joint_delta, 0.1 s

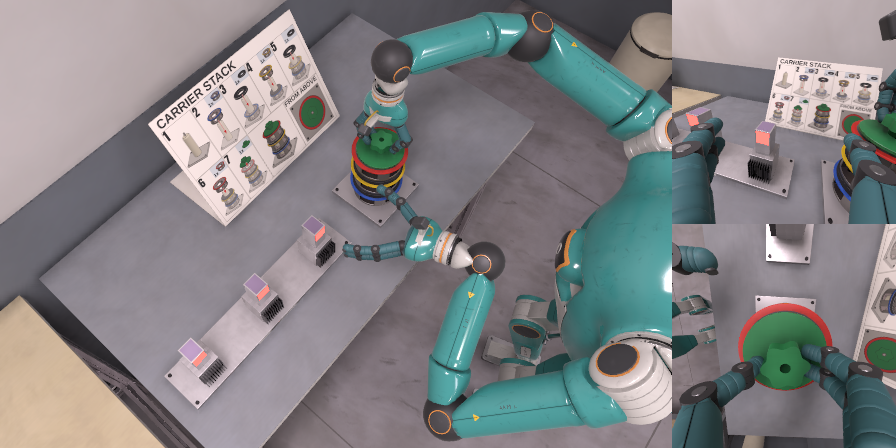R joints 124 45 -78 66 105 -99 63, 588 -104 199, 0 -1 -100, 97 -24 0, 39, tips 0 -29 144, 12 27 146, -12 27 146. L joints 61 34 -35 135 -10 -90 145, 555 80 193, 98 -11 -18, -11 -99 4, 126, tips 0 75 145, 12 -74 146, -12 -74 147. Torso joints 421. Base. Camera 442 560 1130, 16 -43 -89, -94 -35 0

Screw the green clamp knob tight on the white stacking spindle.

R512504477503515513759485t500529489i500478493m500479494 L500500500500500500500500t500501500i500500500m500499500 B500500500
